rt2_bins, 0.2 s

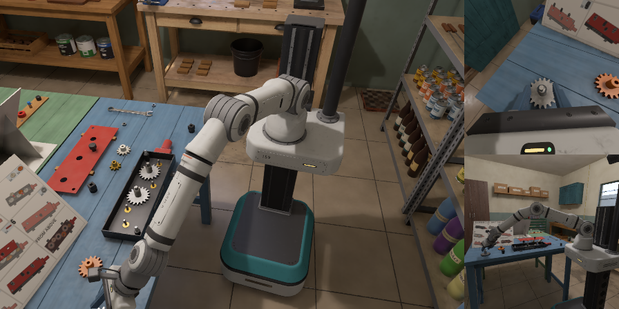R 819 -329 56, 43 -53 -73, -78 -63 0, 44. Base. Camera 1042 67 898, -70 -19 -68, -27 96 1

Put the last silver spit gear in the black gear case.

0 131 125 115 128 128 128 153 128 128 128
